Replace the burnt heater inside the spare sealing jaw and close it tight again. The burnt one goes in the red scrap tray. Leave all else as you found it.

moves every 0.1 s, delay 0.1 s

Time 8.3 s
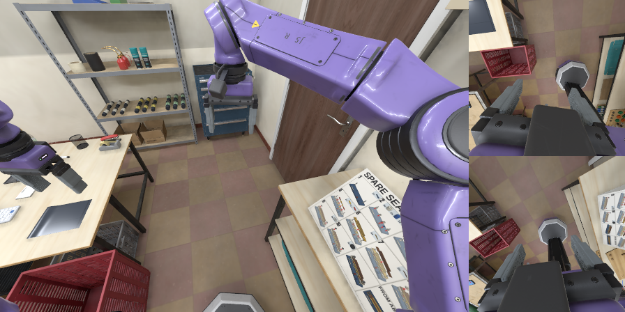C544 R500561339500600500600500497094e561527288 L389588308500600500600500496094e447506257

B559500500
B553500500
B546500500
B538500500
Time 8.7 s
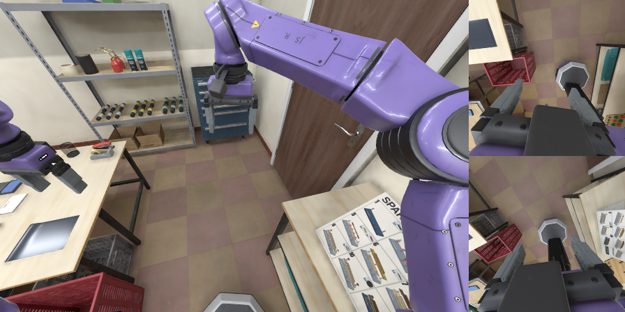C544 R500562339500600500600500497094e561527286 L389588308500600500600500496094e447506255

B529500500
B520500500
B511500500
B504500498
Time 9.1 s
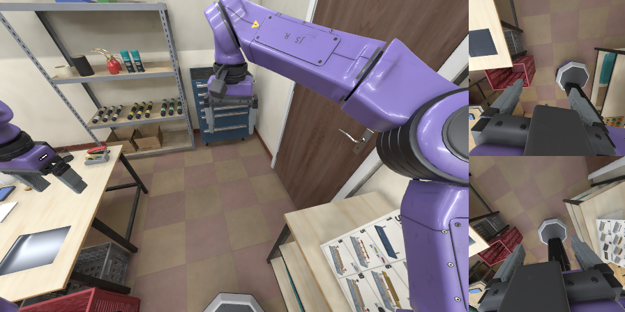C544 R500562338500600500600500497094e561527284 L389588308500600500600500496094e447506253

B500500493
B499500485
B499500476
L502500502 B500500467
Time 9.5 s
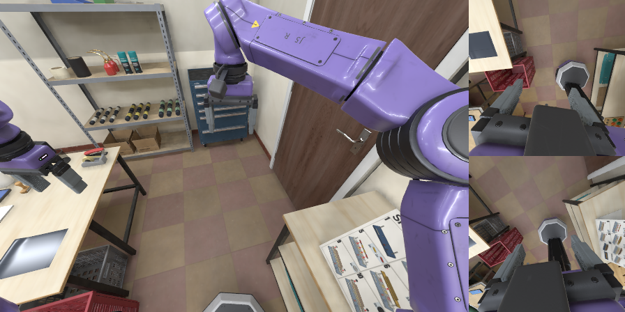C544 R500561339500600500600500497094e562527286 L389588309500600500600500496094e447506254

B500500460
R502500501 B500500453
B500500446
B500500439
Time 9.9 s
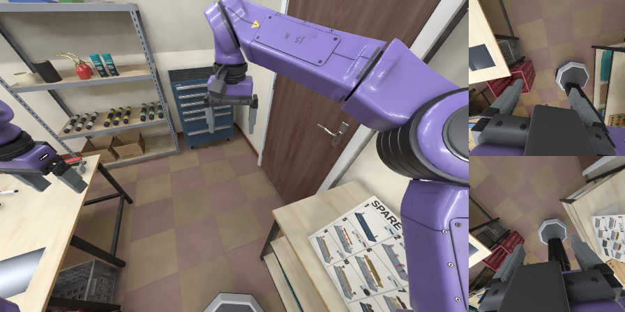C544 R500561339500600500600500497094e561527285 L389588309500600500600500496094e447506254

L501500500 B500500433
R502500500 B500500428
L501500501 B500500424
B500500420
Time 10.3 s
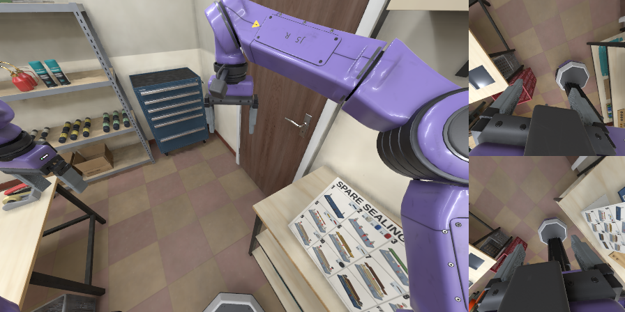C544 R500561339500600500600500497094e564527283 L389588309500600500600500496094e448506256

L501499500 B500500417
B500500415
B500500413
B500500412
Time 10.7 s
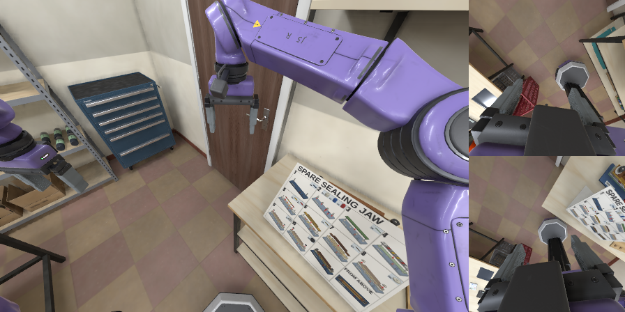C544 R500561339500600500600500497094e564527283 L389588309500600500600500496094e448506256

B500500413
B500500414
B500500416
B500500418
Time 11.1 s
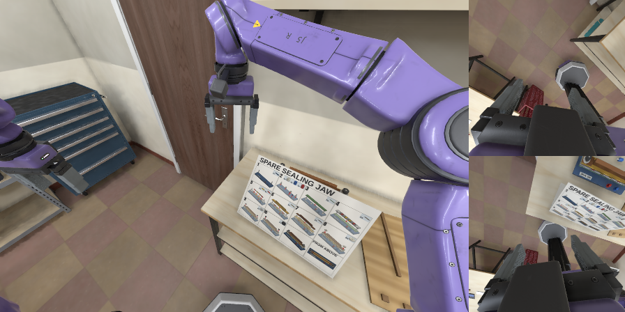C544 R500561339500600500600500497094e564527283 L389588309500600500600500496094e448506256

B500500422
B500500425
B500500431
B500500436
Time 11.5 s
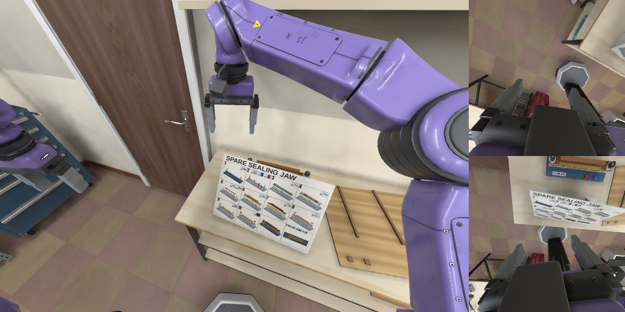C544 R500561339500600500600500497094e563527284 L389588309500600500600500496094e448506255

B500500443
L499500499 B500500449
R499500499 B500500457
L499500499 B500500464
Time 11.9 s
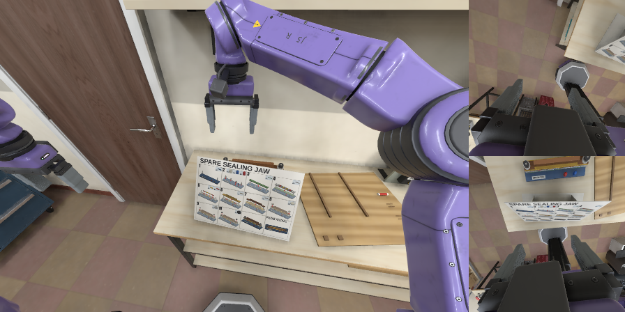C544 R500561339500600500600500497094e561527285 L389588309500600500600500496094e447506254

L499500499 B500500472
R499500500 B500500480
L499500499 B500500488
R498500500 L499500498
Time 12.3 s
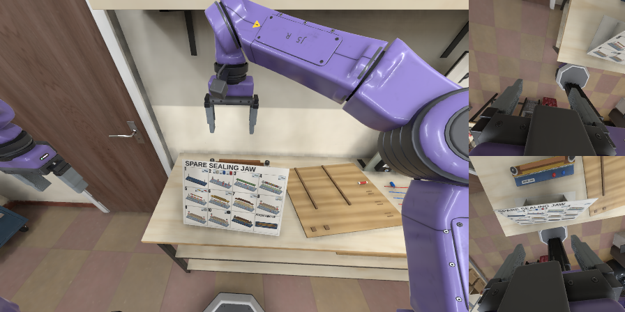C544 R500561339500600500600500497094e561527285 L389588309500600500600500496094e447506254

hold
hold
hold
hold
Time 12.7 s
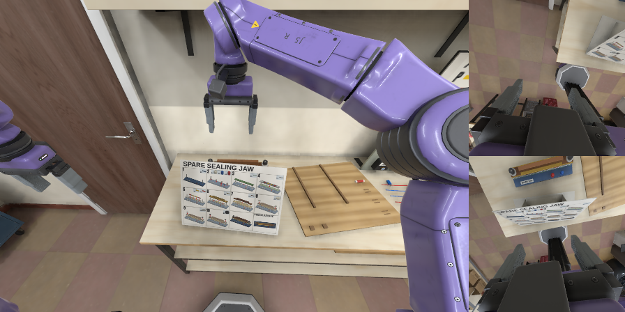C544 R500561339500600500600500497094e561527285 L389588308500600500600500496094e447506254

hold
R509506502500515500494
R517513505500531500485
R526520508500547500500
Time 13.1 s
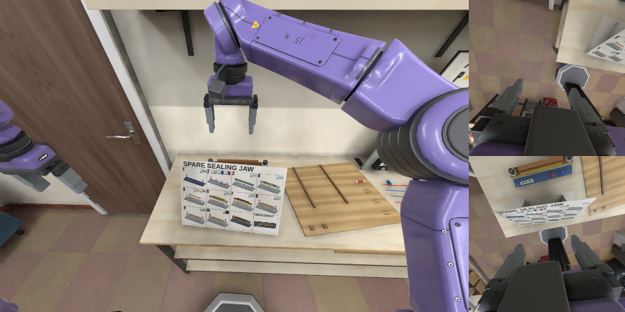C544 R501563339500600500599500487079e564528286 L389588308500600500600500496094e447506254

R531523509500554500492
R533525509500558500500
R533525509500559500492
R532525509500560500500
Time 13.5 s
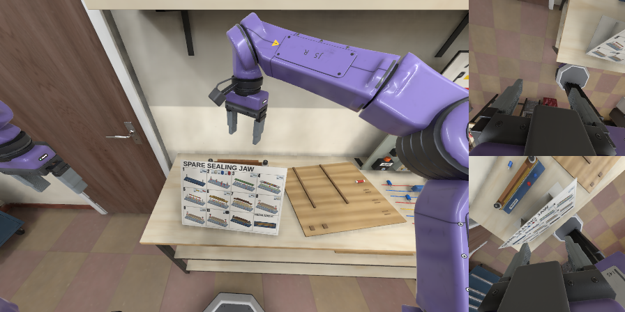C544 R513572343500600500563500422063e575531287 L389588308500600500600500496094e447506254

R532525509500560500491
R533524509500560500500
R533525509500559500492
R533525509500559500500
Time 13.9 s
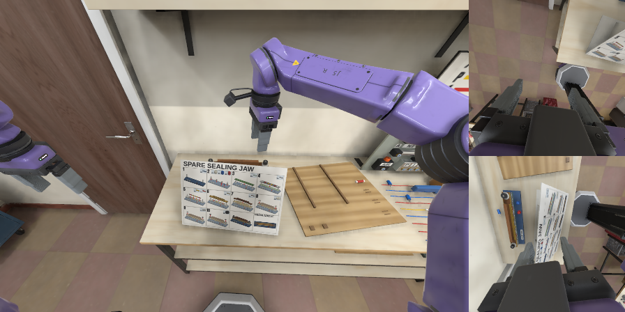C544 R524580346500600500502500400046e585535288 L389588308500600500600500496094e447506254

R532524509500558500494
R529522509500553500500
R524518507500545500500
R515512505500529499500
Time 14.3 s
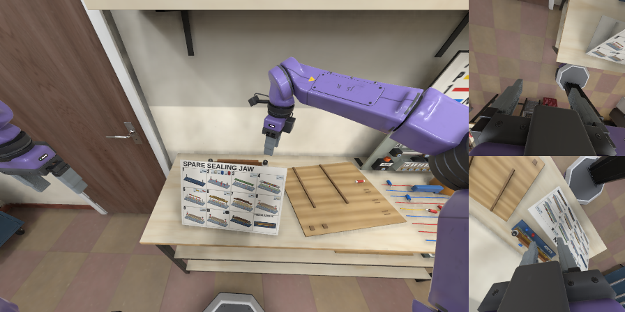C544 R535589349500600500437500422040e592539288 L389588308500600500600500496094e447506254

R507505501
hold
R500499499500500500500
hold
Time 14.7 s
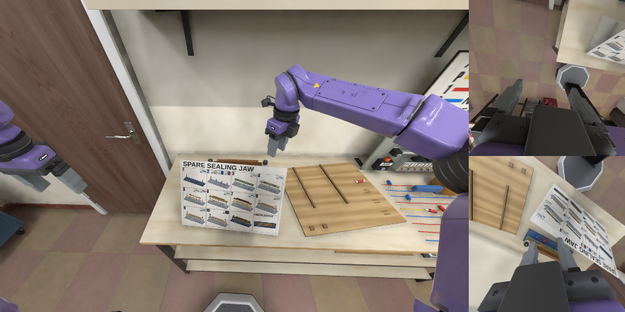C544 R538591350500600500424500435040e593539287 L389588308500600500600500496094e447506254

R500500500
L502502501499502500500
L504506504497507500500
L508513508493515499500e490502510
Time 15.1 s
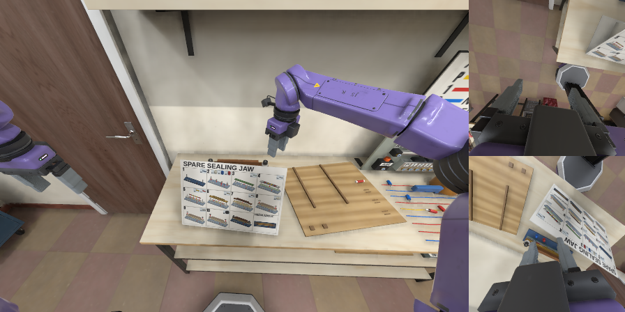C544 R538591350500600500424500435040e593539288 L389588309500600499600500495094e446506254

L512520513489523499500e484504516
L518526519487531498500e479507521
L523531523485539496500e475510527
L528535528485545494500e471514530
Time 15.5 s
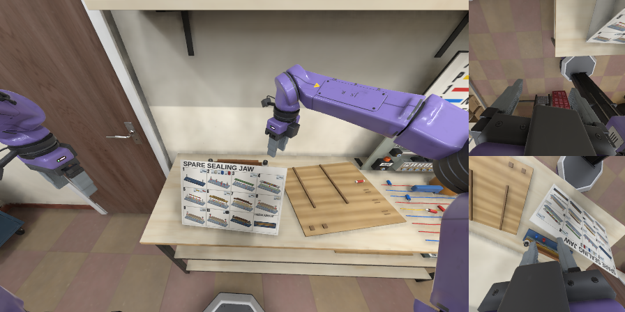C544 R538591350500600500424500435040e593539288 L394596314500599486594495465094e440508262

L532537531485550492500e467518533
L536537535488554491500e464522533
L538534538491555489500e462526532
L539529542495555487500e461530530
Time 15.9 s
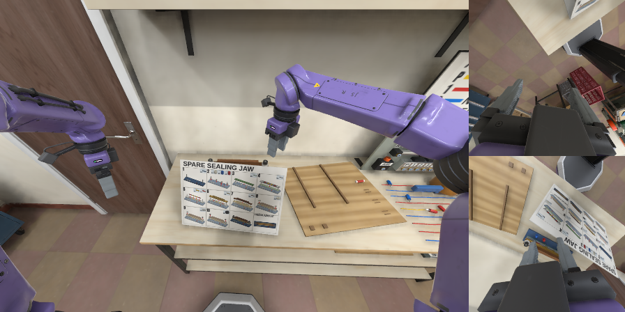C544 R538591350500600500424500435040e593539287 L405609325495595469554477419094e427516273

L537523544498553485500e460534527
L532516547503549485500e460536523
L525509548507544486500e461537518
L515502547510538487500e463537513
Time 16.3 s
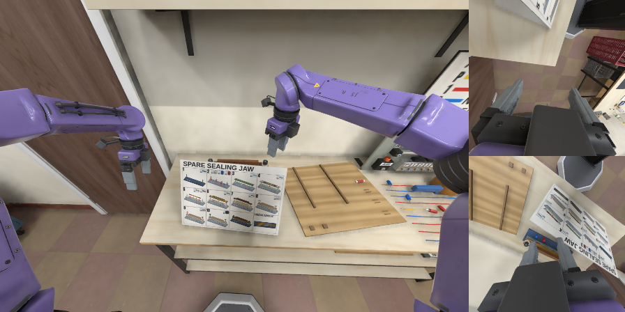C544 R538591350500600500424500435040e593539287 L419617344492596473482472406094e413529283

L505496544512531489500e465535508
L494492540512525491500e468533504
L486490535512519493500e471530501
L481490529511515495500e475526498
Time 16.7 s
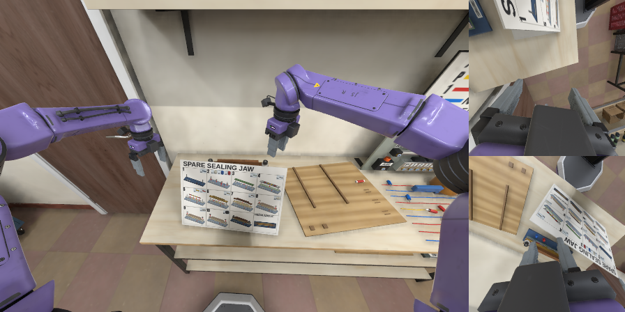C544 R538591350500600500424500435040e593539287 L419615357497599487451487414094e402541285

L479491523510510497500e480521497
L480493517508507498500e485516496
L485495511505504499500e490511496
L492497505
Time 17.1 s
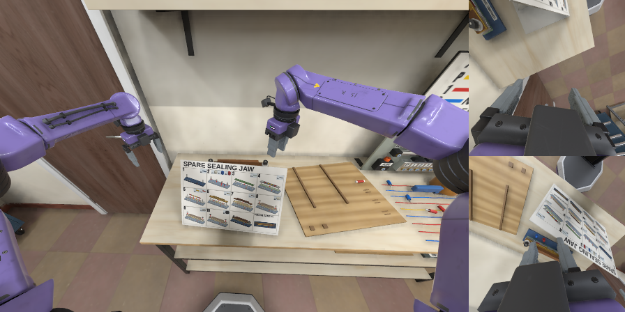C544 R538591350500600500424500435040e593539287 L412612365500600498440498420094e396548284

hold
L500499500501500500500
hold
hold
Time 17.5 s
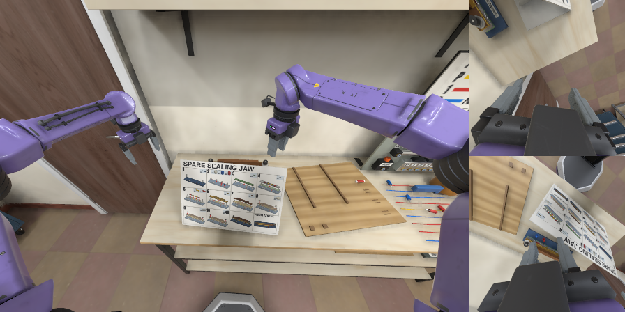C544 R538591350500600500424500435040e593539287 L410612366500600500439500421094e395548284

hold
L500500500 B504500500
B517500500
B532500500
